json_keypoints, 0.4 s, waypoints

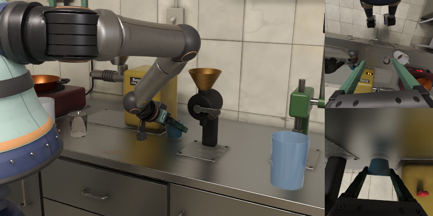R 599 -322 40, 74 -40 -54, 48 88 0, 63. L 408 -53 373, 0 0 -100, 0 100 0, 80. Camera -642 -562 459, 94 22 -27, 23 -97 0
{"right": {"points": [509.7, -273.8, 104.6, 579.2, -358.2, 40.0, 618.6, -285.3, 40.3]}, "left": {"points": [407.6, -52.8, 493.0, 407.5, -2.8, 373.0, 407.5, -102.8, 373.1]}}

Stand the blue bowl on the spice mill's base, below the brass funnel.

{"right": {"points": [386.9, -305.2, 114.3, 421.7, -408.2, 50.3, 481.8, -358.2, 50.2]}, "left": {"points": [407.4, -52.7, 493.1, 407.4, -2.8, 373.1, 407.4, -102.8, 373.1]}}
